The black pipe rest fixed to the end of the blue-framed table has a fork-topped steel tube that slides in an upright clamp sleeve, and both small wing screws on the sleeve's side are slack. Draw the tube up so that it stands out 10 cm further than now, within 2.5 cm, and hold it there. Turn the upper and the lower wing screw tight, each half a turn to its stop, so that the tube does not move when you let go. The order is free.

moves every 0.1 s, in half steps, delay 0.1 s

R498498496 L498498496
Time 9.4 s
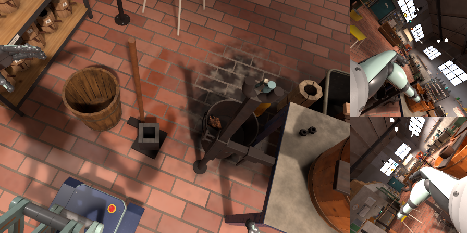C567 R533640243471496596595487528096t515488623i521606624m504606625r487607622e490720197 L414635338592492462462504408096t515512623i521394624m504394625r487393622e304696307

Rm500498500 L498498496
Ri498500500m500481499r500489501
Ri496500500m500456485r500458494
Ri495500500m502444462r502436467
Rm502457456r503448447
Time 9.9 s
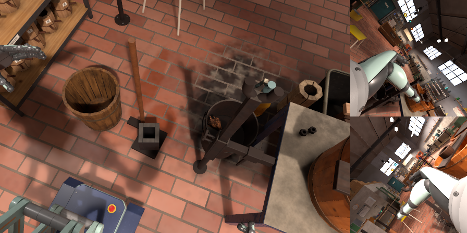C567 R533640243471496596595487528087t515488623i518605624m504574618r487579621e490720196 L414635338592492462462504408096t515512623i521394624m504394625r487393622e304696307

Ri498500500m502481468r502476456
Rr501496478
Rm500499494r500499493
Rm500500495r500500495
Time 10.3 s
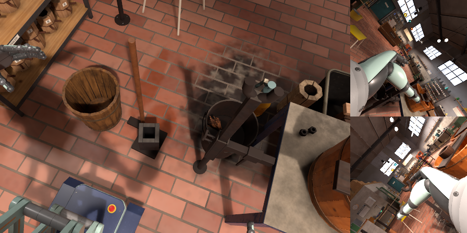C567 R533640243471496596595487528072t515488623i516605624m506544579r490540571e490720196 L414635338592492462462504408096t515512623i521394624m504394625r487393622e304696307

R499502498 L498500496
R498508496e499508507 L498506496e510508504
R498514496e501516506 L498514496e511516506
R498522496e503526507 L501522497e511526506
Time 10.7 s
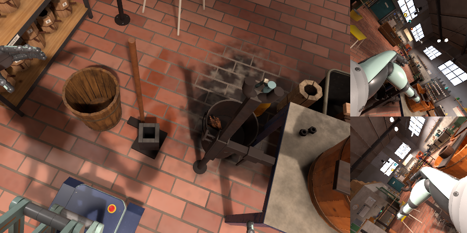C567 R533641243471496596595487528072t515488623i516605624m506544574r490540566e490721197 L414636338592492462462504408096t515512623i521394624m504394625r487393622e304697307

R499530498e503532507 L501528497e512532508
R501538497e502540506 L499536498e511540506
R500544496e501544506 L498542496e509546505
R498550496e494548507 L498548496e507548501
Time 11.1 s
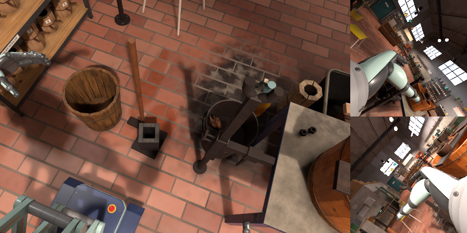C567 R533648243471496596595487528072t515488623i516605624m506544574r490540566e490727197 L414643338592492462462504408096t515512623i521394624m504394625r487393622e304703307

R498550496e492548508 L498550496e506548499
R498546496e494546507 L498548496e507546501
R500542496e501542506 L498542496e510544504
R501540497e502542506 L498538496e511542506
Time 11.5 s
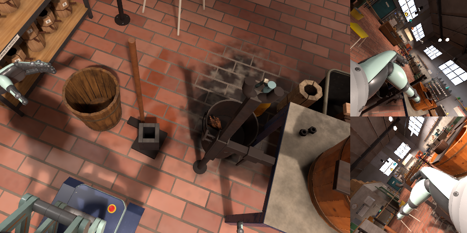C567 R533658243471496596595487528072t515488623i516605624m506544574r490540566e488737197 L414654338592492462462504408096t515512623i521394624m504394625r487393622e304713306

R499540498e501542506 L499538498e511542506
R498538496e502542506 L499538498e509542507
R498540496e501542506 L498540496e509544505
R498540496e502542506 L498540496e509542505
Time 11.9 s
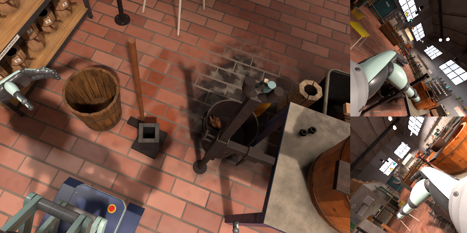C567 R533667243471496596595487528072t515488623i516605624m506544574r490540566e488746197 L414662338592492462462504408096t515512623i521394624m504394625r487393622e304722307

R499542498e499544507 L500542496e509544505
R499542498e501544506 L500540496e509544505
R500540496e502542506 L498540496e510544504
R500542496e501544506 L499540498e508544503
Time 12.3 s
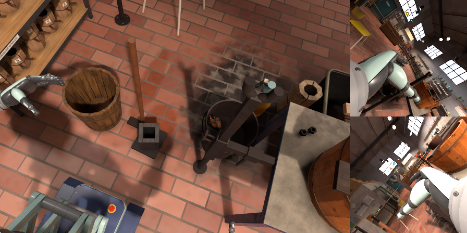C567 R533676244471496596595487528072t515488623i516605624m506544574r490540566e488755197 L414671338592492462462504408096t515512623i521394624m504394625r487393622e304731307

R498542496e501544506 L499542498e508544503
R499542498e501544506 L499540498e509544505
R499542498e500544504 L498542496e508544503
R498542496e500544504 L498542496e508544503
